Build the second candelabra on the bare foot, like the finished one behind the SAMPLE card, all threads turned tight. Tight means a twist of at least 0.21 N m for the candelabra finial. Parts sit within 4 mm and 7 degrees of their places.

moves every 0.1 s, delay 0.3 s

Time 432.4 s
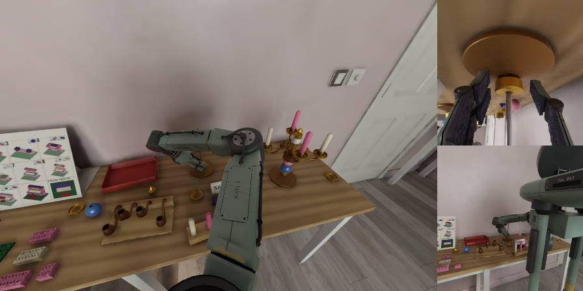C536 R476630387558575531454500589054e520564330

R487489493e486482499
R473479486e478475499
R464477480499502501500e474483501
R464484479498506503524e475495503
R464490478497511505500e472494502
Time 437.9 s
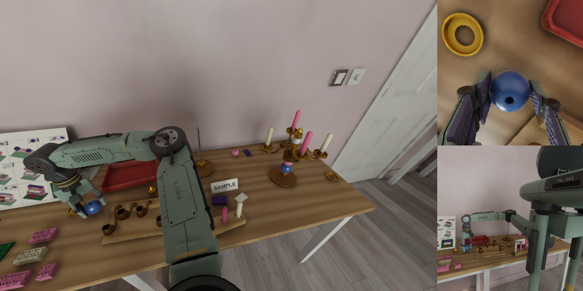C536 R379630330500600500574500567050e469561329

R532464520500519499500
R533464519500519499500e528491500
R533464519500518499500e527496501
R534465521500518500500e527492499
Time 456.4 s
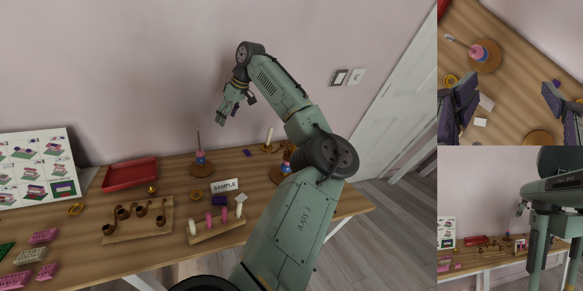C536 R510571395475595520563501578084e554554308

hold
B500497500
B501494500
B502489500
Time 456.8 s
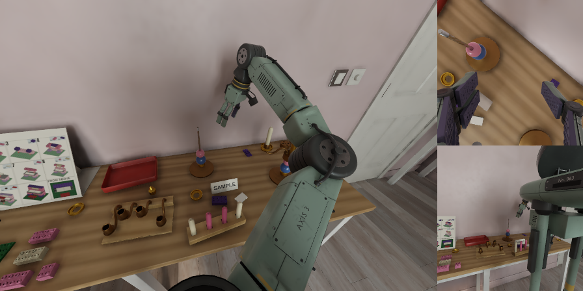C536 R511572395475595519562500578084e554555308

B503484500
B503480500
B504476500
B505473500
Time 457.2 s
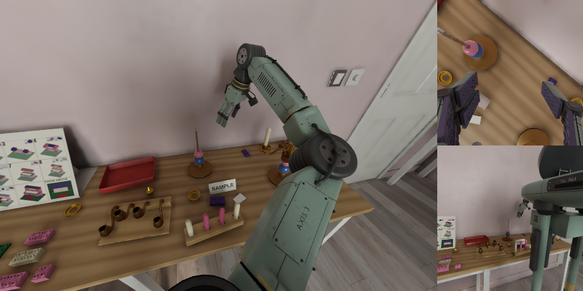C536 R511571395475595519562500578084e553555308

B506469500
B506466500
B506462500
B507461501
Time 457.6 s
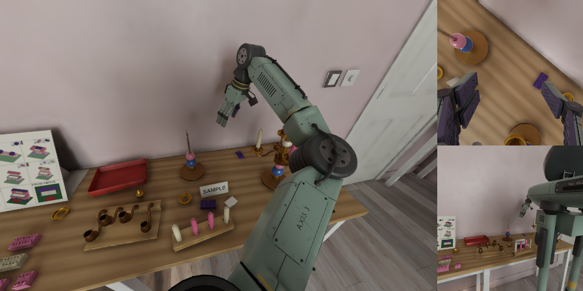C536 R511572395475595519562500578084e553555307

B507459501
B507457500
B508456500
B508456500
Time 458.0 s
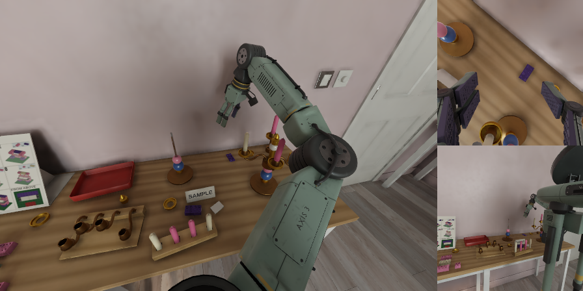C536 R511571395475595519562500578084e552555307

B508455500
B508456500
B508457500
B507458500
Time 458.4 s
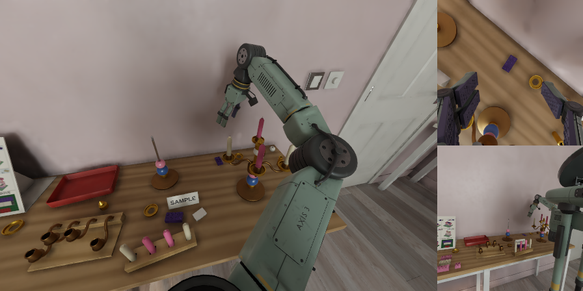C537 R511572395475595519562500578084e554555308

B507460500
B506461500
B506465500
B506468501
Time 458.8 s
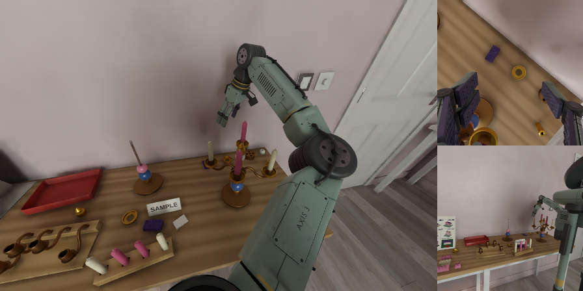C536 R511572395475595519562500578084e552555307

B505471500
B504475500
B504479500
B503483500
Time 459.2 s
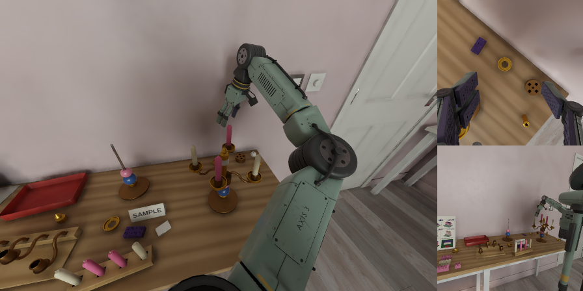C537 R511572395475595519562500578084e554555308

B502488500
B501492500
hold
hold
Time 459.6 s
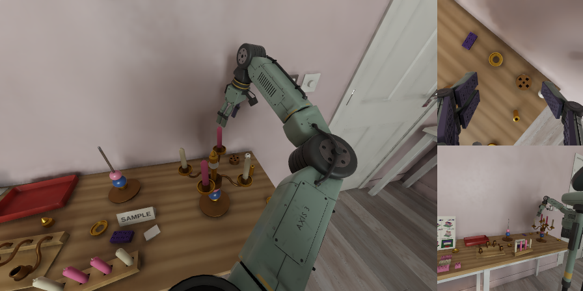C537 R511572395475595519562500578084e553555308

hold
hold
hold
R504519502
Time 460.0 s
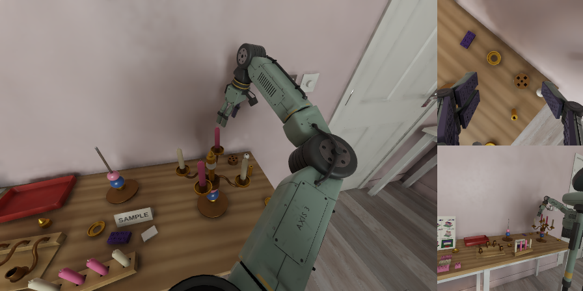C536 R511572395475595519562500578084e554555308

R508539505
R511549507e514527496
R510547506500499500500e512525496
R510545505e510523496
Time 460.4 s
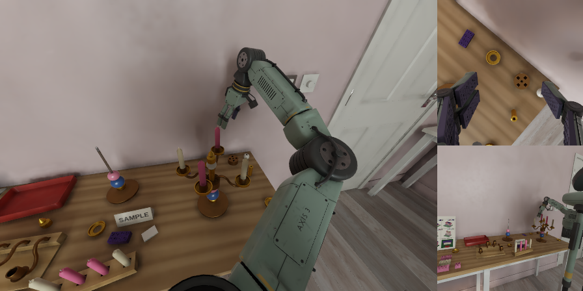C536 R512577396475595519562500578084e555556308

R510548505e509525497
R510548506e508524496
R510546505
R510544505
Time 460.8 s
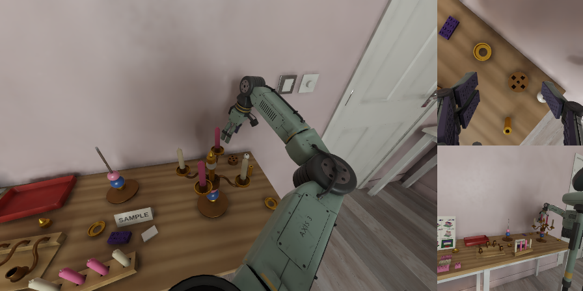C536 R516597398475595519562500579084e560567307

R508540505500499500500
R506531504
R505522502
R503511501
